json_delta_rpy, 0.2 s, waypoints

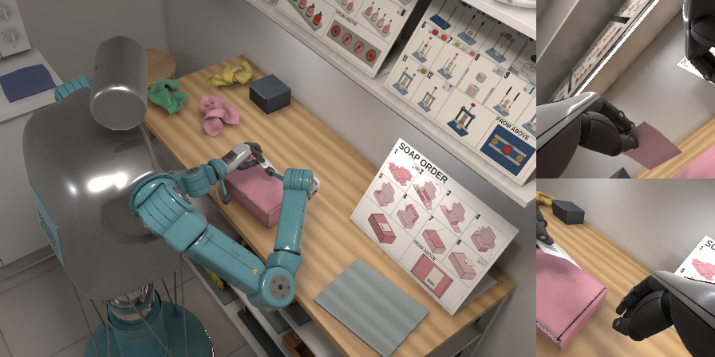R 487 -187 939, -12 24 -96, 98 19 -7, 6, tips 15 36 124, 21 58 125, 4 57 125. L 466 -17 982, 79 9 -61, -61 -7 -79, 0, tips 17 -40 125, 26 -48 125, 6 -52 126. Base. Camera -255 -1020 2170, 42 56 -72, 81 -58 2

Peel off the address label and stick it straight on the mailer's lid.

{"right": {"position": {"x": -0.1, "y": 0.2, "z": 0.0}, "thumb": {"thumb_x": 0.1, "thumb_y": -0.4, "thumb_z": 0.1}, "index": {"index_x": 0.0, "index_y": 0.0, "index_z": 0.7}, "middle": {"middle_x": 0.0, "middle_y": -0.1, "middle_z": 0.0}}, "left": {"position": {"x": -0.2, "y": 0.0, "z": -0.5}, "rotation": {"roll": -0.1, "pitch": 0.2, "yaw": -0.3}, "thumb": {"thumb_x": 2.4, "thumb_y": -22.3, "thumb_z": -9.1}, "index": {"index_x": -6.6, "index_y": 12.1, "index_z": -5.7}, "middle": {"middle_x": -0.4, "middle_y": 9.0, "middle_z": -4.9}}, "base": {"forward": 0.1, "left": -0.1, "turn_left": 0.0}}
